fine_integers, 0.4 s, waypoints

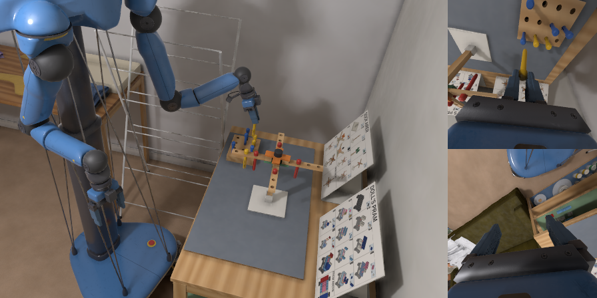R 225 -236 973, 14 -2 -99, 14 99 0, 94. L 455 487 1040, 36 9 -93, -24 97 0, 18. Base. Camera 927 -877 2004, -32 71 -63, 88 46 7
22466,-23588,97282,2124,29963,-170,9400,45493,48729,103986,-3331,27444,702,1754,0,0,0

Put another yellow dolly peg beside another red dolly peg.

22478,-23586,97283,2123,29965,-165,9400,55096,43523,114478,-3449,27437,702,0,-4,5,1
